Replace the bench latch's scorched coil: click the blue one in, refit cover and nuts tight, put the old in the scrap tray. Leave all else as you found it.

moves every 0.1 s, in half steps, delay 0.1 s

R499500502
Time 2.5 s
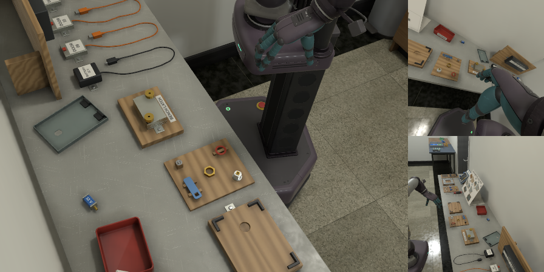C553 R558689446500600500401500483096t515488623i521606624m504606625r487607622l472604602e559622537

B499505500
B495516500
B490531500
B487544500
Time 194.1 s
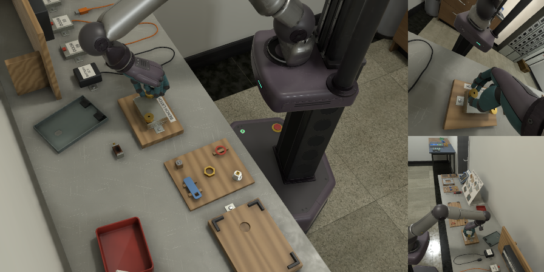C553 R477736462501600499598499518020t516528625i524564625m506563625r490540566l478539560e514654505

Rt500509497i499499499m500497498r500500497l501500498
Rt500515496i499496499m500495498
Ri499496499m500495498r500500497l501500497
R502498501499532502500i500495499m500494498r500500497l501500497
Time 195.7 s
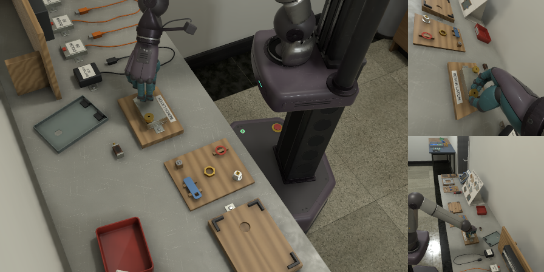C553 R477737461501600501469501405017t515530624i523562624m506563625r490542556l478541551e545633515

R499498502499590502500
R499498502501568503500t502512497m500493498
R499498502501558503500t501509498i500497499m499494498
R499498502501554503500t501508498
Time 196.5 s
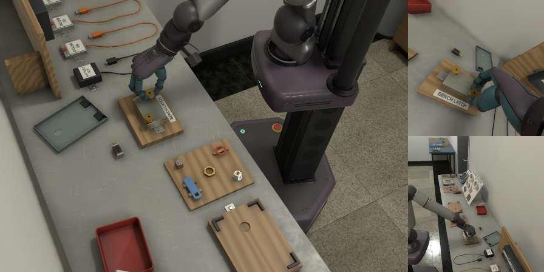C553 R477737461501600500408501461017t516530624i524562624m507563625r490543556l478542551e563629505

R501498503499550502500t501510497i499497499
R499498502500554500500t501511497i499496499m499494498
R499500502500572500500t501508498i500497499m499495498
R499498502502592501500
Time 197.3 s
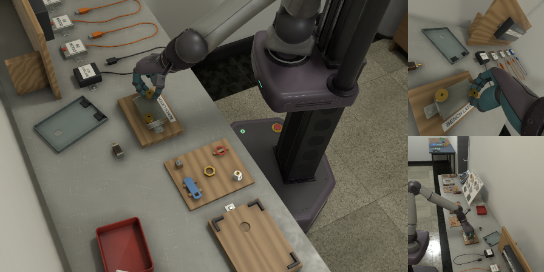C553 R477737461500600500416500555017t516530624i524562624m506562625r490543556l478542551e569634481

R501498503500636500500
R501500503500636500500
R501500503498636499500t502514496
R501500503499638497500
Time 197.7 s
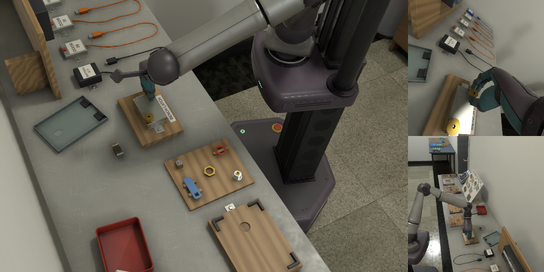C553 R477736461499600500482499598017t515530624i523562625m506562625r490543556l478542551e563646462

R501500503499638497500
R501500503497636497500t502513496
R501500503496608499500t501506499i500498500m500497499
R501500503496566499500t500499500i500501500m500501500
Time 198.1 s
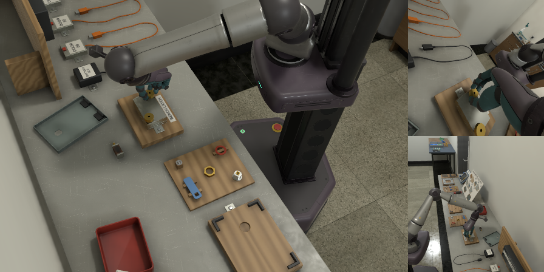C553 R477736461499600501559500580017t515530624i523562625m506563625r490543556l478542551e548658453

R501498503498500499500t500497500i500502500m500502500
R501500503498436499500t500496500i500504500m500504500
R502500501498392499500t500496500i500504500m500504500
R504498501499372497500m500504500r500499501l500500501
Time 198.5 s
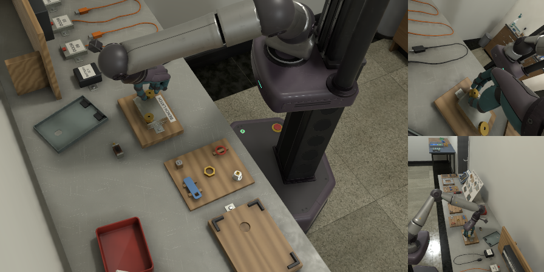C553 R477737462499600500556500583024t515526624i524565625m506566625r490543556l478542551e545659453

R502498501501364498500i500502500r500499502l500499501
R501498503500362500500i500502500r500498506l501498505
R502500501500360500500m500501500r500499504l501497505
R502500501500360500500i500502501r500497504l501499505
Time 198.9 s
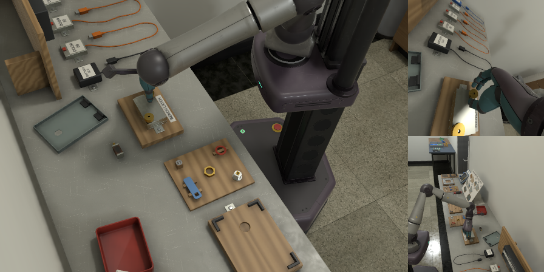C553 R477736462500600500479500598029t515524624i524568625m506569625r490541560l478540554e560649459

R502500501500362500500r500499505l500500504
R503500499500362500500
R503500499499368502500l500500502
R504500500497376501500
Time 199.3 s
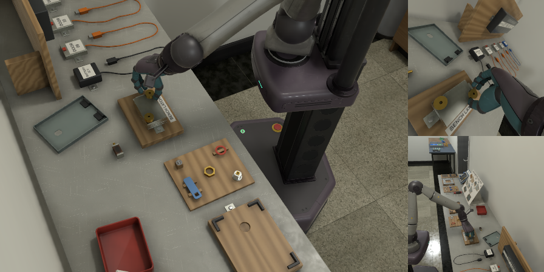C553 R477737462501600500414501551030t515524624i524569626m506569625r490540565l478539559e569636477

R504500500497388501500r500500501
R504498501499410502500
R501496503499432502500
R501496503499446502500
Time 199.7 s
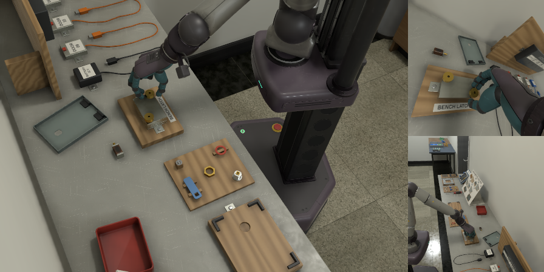C553 R477737461501600501400501490030t515524624i524569626m506569625r490540566l478539559e568630495

R501496503497452501500
R501498503497454501500
R499498502499452502500
R499498502500452500500
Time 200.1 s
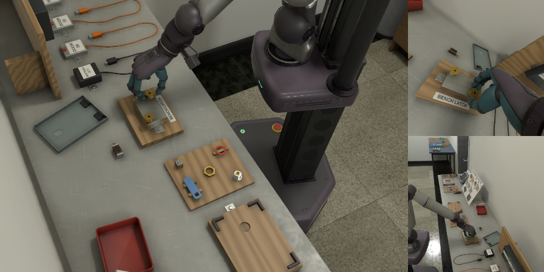C553 R477737461500600500407500462030t515524624i524569626m506569625r490540566l478539559e564629503

R499496502500450500500
R501498503500450500500
R501498503497448501500
R501498503497446501500
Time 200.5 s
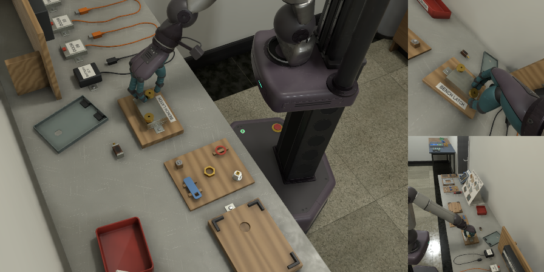C553 R477737462501600501420501440030t515524624i524569626m506569625r490540566l478539559e559630510

R499496502498424499500e451510526
R500498500500398500500
R500498500497378501500
R501498503497368501500
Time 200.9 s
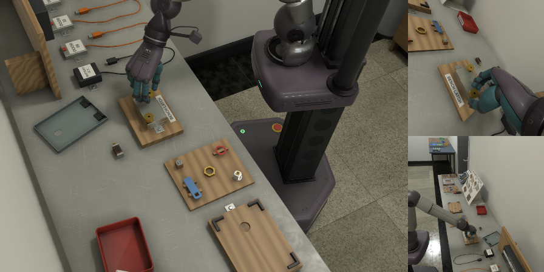C553 R477737461501600501461501408030t515524624i524569626m506569625r490540566l478539559e551631514

R500498504498364499500
R500500504500362500500
R500502504500364500500
R502502505500364500500
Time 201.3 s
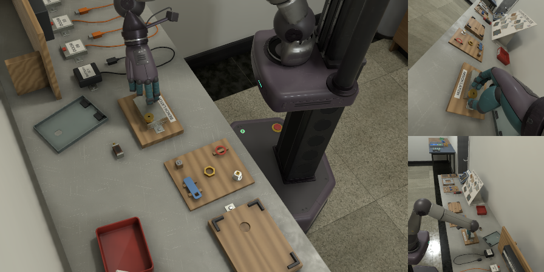C553 R477736461500600500540500408030t515524624i524569626m506569625r490540566l478539559e533639519

R502502505502364501500
R500500504502362501500t500504500i500495500m500497500e427560450
R501500503502362501500t500505500i500494500m500495500
R502500501503366499500t500505500i500493500
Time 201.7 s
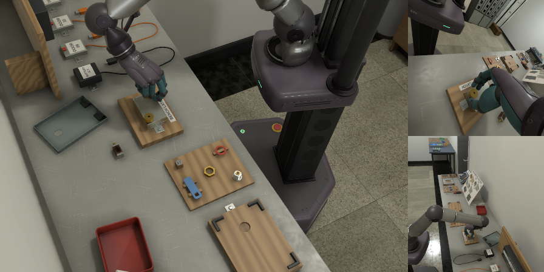C553 R477736462500600499594500467026t515526624i524567626m506568625r490540566l478539559e518649515

R502500501504400500500t500505500m500495500
Rt500501500m500499500
R502500501504480501500t500506498i499497498m500498499r500500499l500500499
Rt500512496i499494497m500497498r500500497l501500497
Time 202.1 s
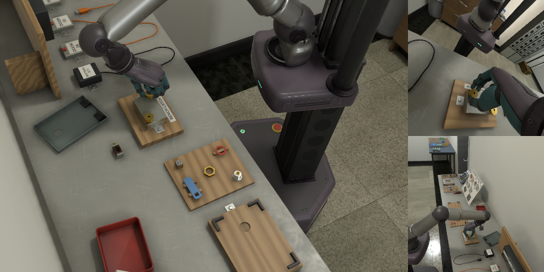C553 R477736462501600500598499520020t516528625i524563626m506564625r490540566l478539559e512655507

Rt500508498i499497499m500498499
Rt499508498i500496499r500500497
R502498501500516500500m500498499r500500497l501500498
R502498501499558502500l500500498
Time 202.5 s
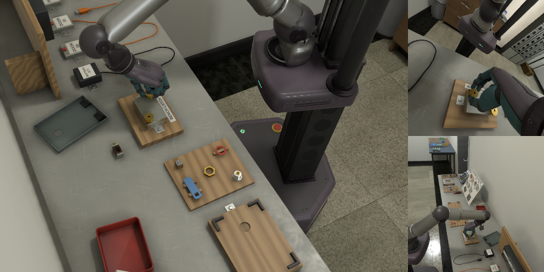C553 R477737462500600501598500521018t516529624i524562625m506563625r490540563l479539556e512655506

R502500501499600502500r500500497l500500498
R501498503499626502500t500509498i499495499m500497499r500500497l500500498
R502498501498634499500
R502498501498636499500t502510498m500496499r500501498l500501498
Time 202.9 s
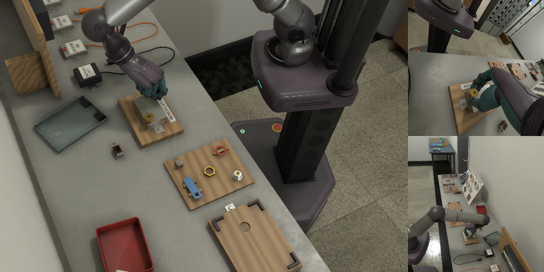C553 R477737462499600501593501464017t514530624i524561625m506563624r491540559l479539554e516652512

R502498501498636499500e585438529
R500498500498636499500t502511497r499501498
R500498500499636502500r499501499l500501499
R499498502499636502500t502513496i499495498m499495498
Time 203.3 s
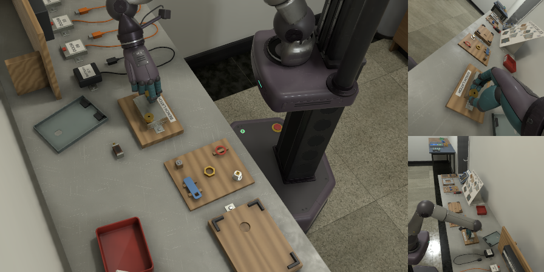C553 R477737461501600500537500407017t515530624i524561625m506563625r490541557l479540552e529641518

R499498502499636502500i499494498r500501499l500501499
R499500502499636502500t502514496r500501499
R499498502499626502500r500502499
R501498503499600502500
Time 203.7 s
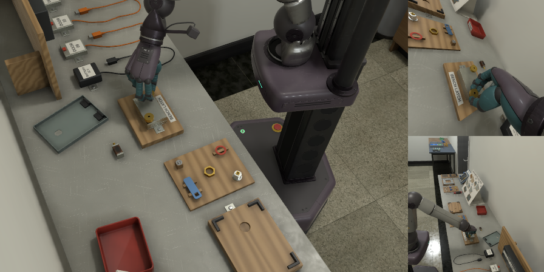C553 R477737461501600500457501410016t515530624i524561625m506563624r490542556l478542551e548632516

R499498502499574502500
R499498502500558500500
R499498502502554501500
R499498502502552501500
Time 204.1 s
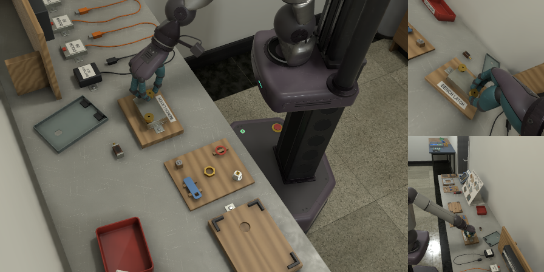C553 R477737461501600500421501438016t515530624i524561625m506563624r490543556l478542551e558630511

R501498503499552502500
R501498503499550502500
R501498503500550500500
R499498502500550500500
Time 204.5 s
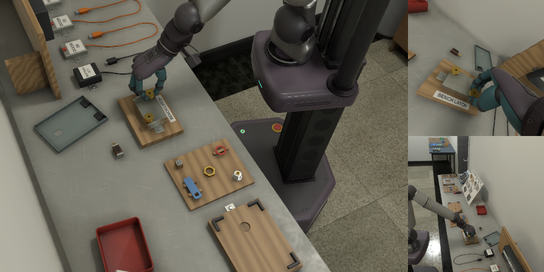C553 R477737461500600500407500464016t515531624i524561625m506563624r490543556l478542551e563629504

R499498504500550500500
R500498504499560502500e516506455
R499498504499578502500
R499498504501594503500
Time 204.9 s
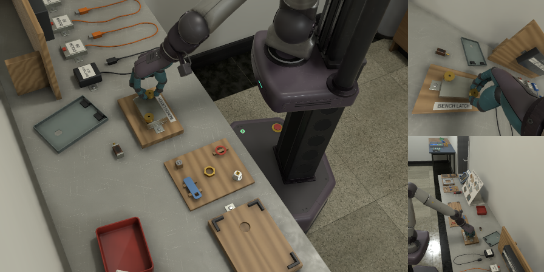C553 R477737461501600500400501496016t515531624i524561625m506563624r490543556l478542551e567630497

R499498504502612501500
R499498504502624501500
R501498503500634500500
R501498503500636500500
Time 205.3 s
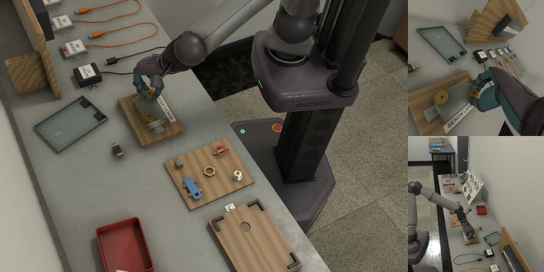C553 R477737461500600500419500559016t515530624i524560625m506562624r490543556l478542551e567634482

R501498503500638500500
R501500503500638500500
R501500503498638499500
R503500503498636499500
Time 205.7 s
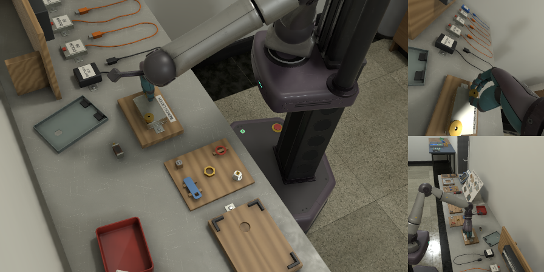C553 R477737461499600501489499599016t515530624i524560625m506562624r490543556l478542551e560645463

R503500503496636499500
R501500503497632497500t503511497i498495499m500496499
R501498503497598497500t501504499i499498499m500499499
R502498501497550497500t500499500i500501500m500501500
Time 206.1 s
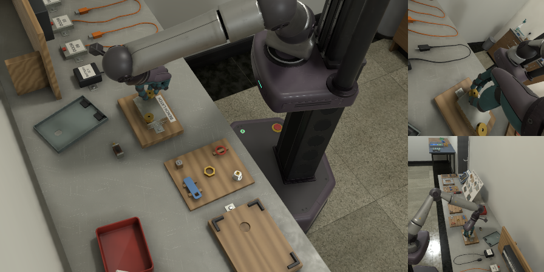C553 R477737462499600501563500578017t515530624i524561625m506563625r490543556l478542551e546656456

R502500501496480499500t500497500i501503500m500503500
R502500501498420499500t500495500i501505500m500505500
R502500501498382499500t500495500i500507500m500506500r500500503l500499501
R502498501500368500500t500497500m500503500r500499504l501498505
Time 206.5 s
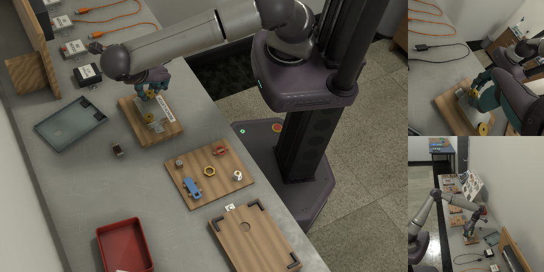C553 R477737462500600500551500586025t515526624i525565625m506567625r490543556l478542551e545657456

R501498503500364500500t500499500r500496505l500499504
R502498501500362500500m501500501r500498505l500499503
R502498501500360500500r500500504l501498503
R502500501500360500500r500501503
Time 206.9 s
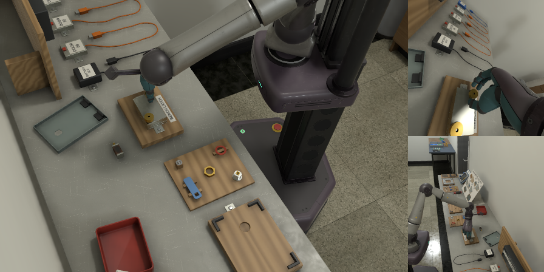C553 R477737462500600500473500596030t515524624i524569625m506569625r490540562l478540555e559646462

R502500501500360500500r500500502l501499502
R503500499500362500500r500500502l500500501
R504500500500370500500r500500502
R504502500497380501500r500500501l500501501
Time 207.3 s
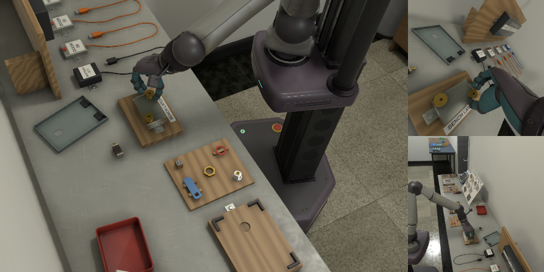C553 R477737462501600500411501546030t515524624i524569625m507569626r490541565l479538558e567635480

R504500500497396501500
R502498501497416501500l500501501
R501496503499436502500
R499496502499446502500
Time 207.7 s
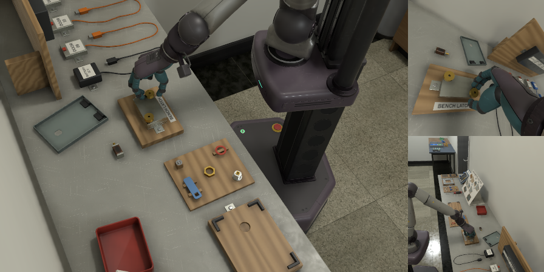C553 R477737461501600500401501488030t515524624i524569625m506569626r490541566l479539559e566630496

R501498503499450502500
R500498504497452501500
R500496504499452502500
R499496504500450500500e475502537
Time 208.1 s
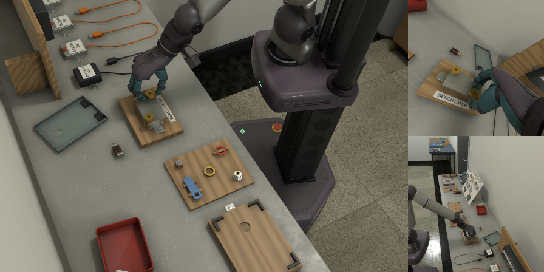C553 R477737461501600500409501459030t515524624i524569625m507569626r490541566l478539559e563629504

R499498502500448500500
R500498500498448499500
R502498501497450501500
R502496501497438501500
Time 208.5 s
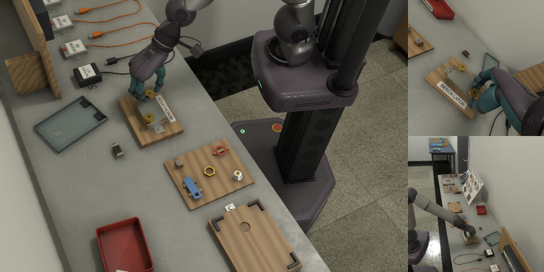C553 R477737462501600501425501434030t515524624i524569625m507569626r490541566l478539559e558630510

R502498501500412500500
R499498502500386500500
R499498502497372501500
R500498504497366501500
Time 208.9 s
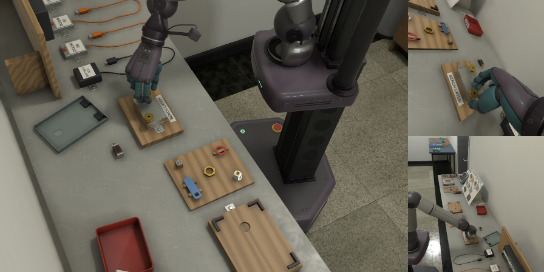C553 R477737461500600501470501405030t515524624i524569625m507569626r490541566l478539559e549632516

R500500504498364499500
R500500504500362500500
R500502504501362498500
R502502505501362498500
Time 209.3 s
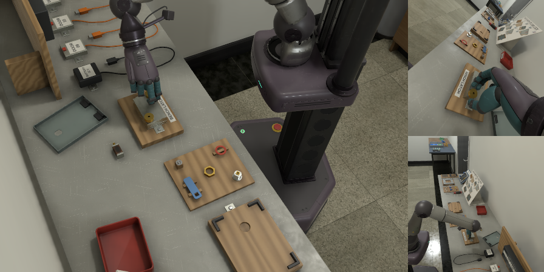C553 R477736461499600499549500413030t515524624i524569625m507569626r490541566l478539559e530641520

R503502503503364499500
R501502503502364501500t500505500i500495500m500494500
R502500501502364501500
R502500501502380501500t500505500i500495500m500494500
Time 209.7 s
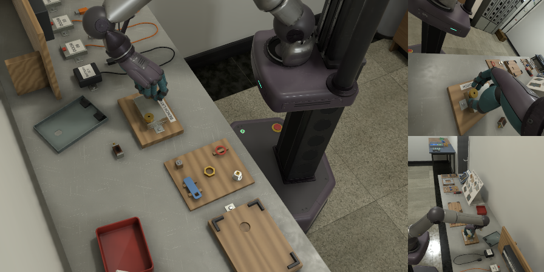C553 R477737462500600499597500477025t515526624i524567625m507566626r490541566l478539559e515652516

R500500500504422501500t500504500i500496500
Rt500502499i499499500m500498499
R502500501502488501500t500507498i499498499m500496498r500500499l500500499
Rt501512496i499495498m499494497r500500497l501500497
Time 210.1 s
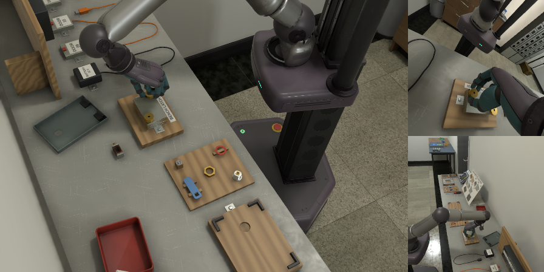C553 R477737461500600500598500520020t515528624i524563625m507563625r490541566l478539559e511656509

Rt501513496i499494498m499494497
R501498503502504501500t501514496i499494498m499493497r500500497
R503498503502538501500t502522493i498490497m500490496r500500497l501500498
R503498503500582500500t502525491i498488496m500488495l500500498
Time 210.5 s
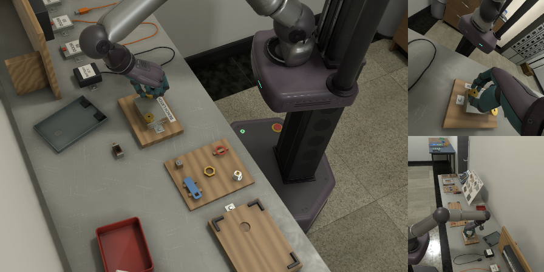C553 R477737461500600500598500519017t515530624i523562625m506562625r490541562l479539556e511656509

R503498503500616500500t502526490i498487496m500488495r500500497l500500498
R501498503500630500500t502527490m499488495r500500497l500500498
R501498503500636500500t503527490l500501498
R501498503498638499500t504526490r500501497l500501498e582436536
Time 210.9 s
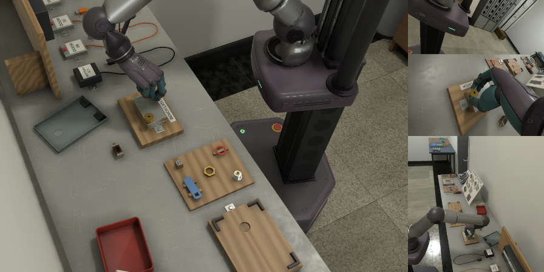C553 R477737461500600501589500455016t514530624i523562625m506561625r490540559l479539554e515652516

R501498503497638501500t504525491i499489496
R502498501499638502500t504523492m500490496l500501499
R502498501500638500500t503522492i499490496m500491496r499501499l500501499
R502498501500638500500t503520493i498491497m500492497
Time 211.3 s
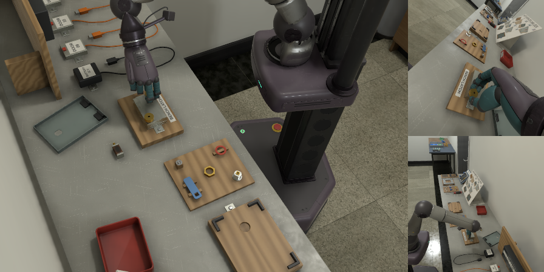C553 R477737461500600501528500404016t514530624i524561625m505561625r490541557l478541552e530641520

R501498503499638502500t503519494i498492498r499501499l500501499
R503498503499636502500r500501499
R503498503499614502500m500493497
R501498503499586502500t502518494i499492497
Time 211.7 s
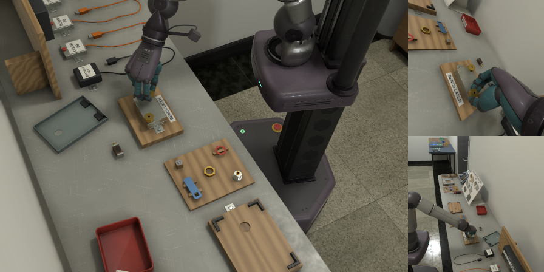C553 R477737462501600500449501414016t515530624i524562625m505561625r490543556l478542551e549632517

R502498501501564503500t502517495
R502498501501556503500
R502498501499552502500t502520493i498490496m500491496
R502498501500550500500t502521493i498490497m500490496
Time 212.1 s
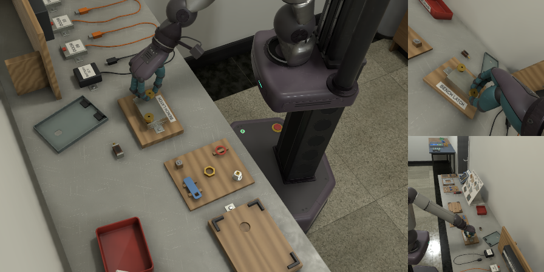C553 R477737462500600500419501441016t514530624i524562625m506561625r490543556l478542551e559630511

R502498501500550500500t503522493
R502498501500550500500t503524492i498489497m500489496
R502498501499548502500t503523492i498489496
R502498501500548500500t503521492m500490495
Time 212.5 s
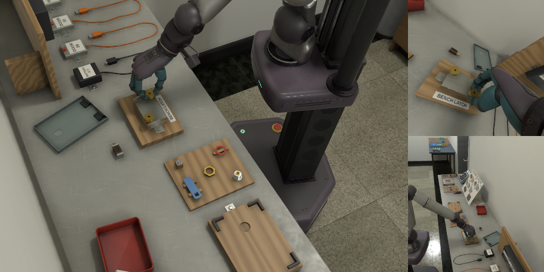C553 R477737462500600500406500467016t514531624i524562625m506561625r490543556l478542551e564629504

R500500500500550500500t503518494i499491497m499491496
R500500500500564500500t503516495m499492497
R499498502500582500500t503517495
R499498502502600501500t503518494
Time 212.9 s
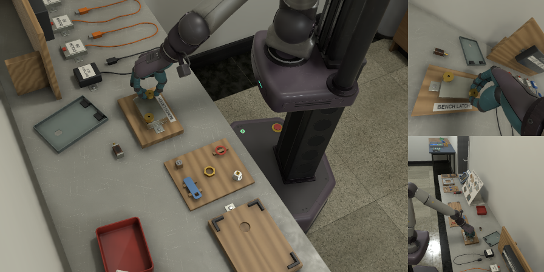C553 R477737461501600500400501500016t514530624i524562625m506562625r490543556l478542551e567630496

R499498502502618501500
R499498502502630501500
R501498503502636501500
R501498503500638500500t504518495i498494498
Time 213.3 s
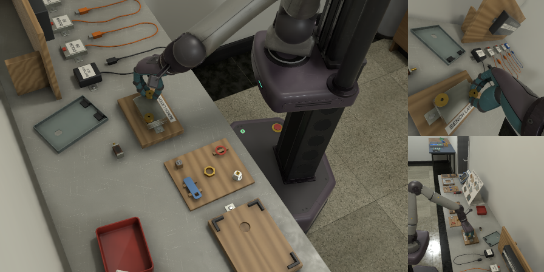C553 R477737461500600500423500564016t513529624i524560625m506562626r490543556l478542551e568635480

R503500503500638500500
R503500503499638497500t505516495i499496499
R504500501499638497500t507516496i499497499
R504502501499638497500t508514496m500492496
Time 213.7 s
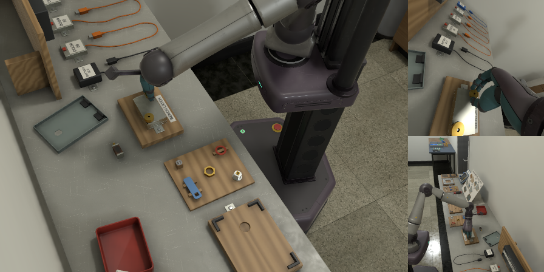C553 R477737461498600500494500600015t511530624i524560625m506562626r490543556l478542551e560647462

R506502502499638497500
R506502502497624497500t509512497i499497499
R501500503497584497500t510514496i499495498
Rt512516496i499493498m500492497
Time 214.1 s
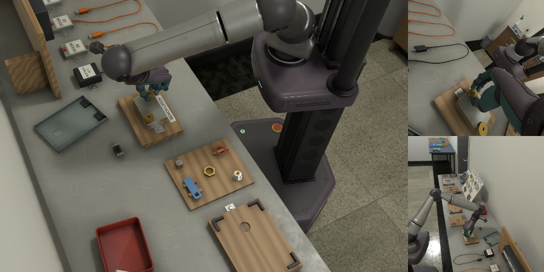C553 R477737461498600501565500576016t510530624i524561625m506562625r490543556l478542551e545657455

Rt509517495m500491497
Rt507520493i498492497m500489495
hold
Rt507518494m499490495
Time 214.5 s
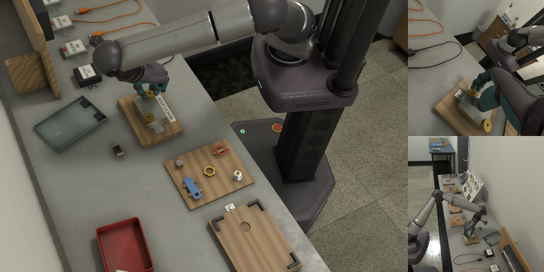C553 R477737462499600501573500568015t514531624i524560625m506562625r490543556l478542551e542659455

R502500501t507519494
Rt508520493i498492497m499489495
R504502500
Rt508521492i498491497
Rt508522492i498490497m500488495
Rt508523491
Ri498489496
Rt507522492i498490496
Rt507519494i498491497m500490496
Rt503509498i499496499m500495499
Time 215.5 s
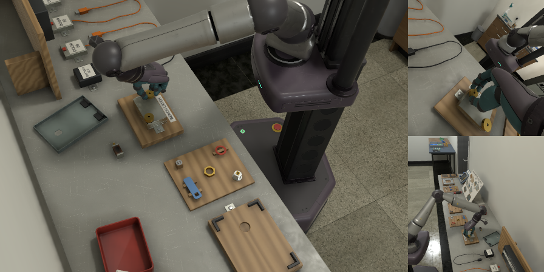C553 R477737461500600500573500568015t514531624i525561625m506562625r490543556l478542551e542659455

R504502501500500500500t500499500i500501500m500501500
Rt500498500i500503500m500503500
Rt500496500i500505500m500505500
R502500501t501495500i499506500m500507500r500499502l500499501
Rt501495500i499506500m500505500r500498506l501498505
Rt501498500r500499504l500498504
